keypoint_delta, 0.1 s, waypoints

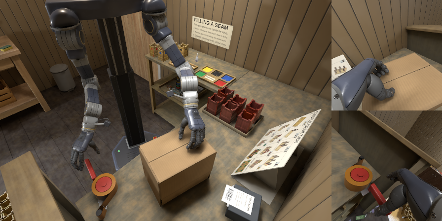R -386 750 489, 4 97 -23, -43 -19 -88, 96, tips 15 -10 123, 21 102 125, 4 104 125, -13 105 121, -28 103 103. L 58 609 476, -32 90 -30, -48 12 87, 48, tips 15 -15 124, 21 -78 125, 3 -78 125, -13 -78 122, -27 -81 109. Base. Camera 862, -2 67 74, 100 3 0

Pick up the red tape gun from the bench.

R496504499498500501494500503t500500500i500502500m500501500r500500500l500500500 L500507498501500499497502507t499499501i500500500m500500500r499500501l500500500 B500500500
